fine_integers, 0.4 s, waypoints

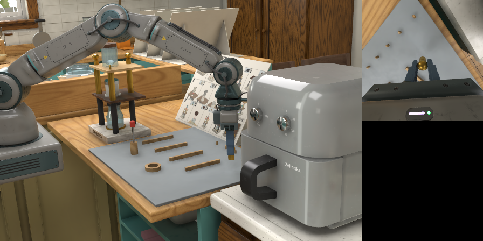R 581 -406 962, 1 -1 -100, -60 -80 0, 22. Base. Camera -153 -1482 1422, 45 85 -27, 87 -48 -5
58062,-40616,96221,29780,-9845,154,2242,0,0,0

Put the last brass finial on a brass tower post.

53935,-28386,103673,30794,-5982,71,48,1,13,1
